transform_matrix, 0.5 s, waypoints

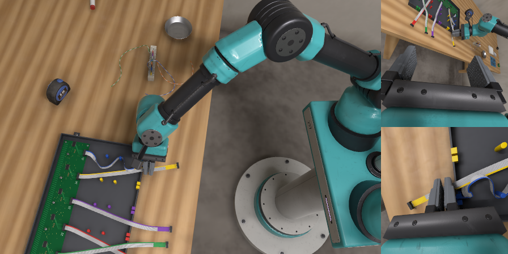R 710 -23 27, 7 55 -83, 98 -21 -5, 5. L 460 312 271, 77 -47 -44, -22 -83 52, 94. Camera 712 246 1010, -13 -37 -92, -99 8 10
right matrix: 0.200 0.977 0.071 0.710 0.809 -0.206 0.550 -0.023 0.553 -0.052 -0.832 0.027; gripper: 0.005
left matrix: 0.606 -0.216 0.766 0.460 0.302 -0.828 -0.472 0.312 0.736 0.518 -0.436 0.271; gripper: 0.094

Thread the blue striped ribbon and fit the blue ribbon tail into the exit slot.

right matrix: 0.173 0.978 0.112 0.707 0.815 -0.206 0.542 -0.022 0.553 -0.003 -0.833 0.024; gripper: 0.004
left matrix: 0.606 -0.215 0.766 0.460 0.302 -0.828 -0.472 0.312 0.736 0.517 -0.437 0.271
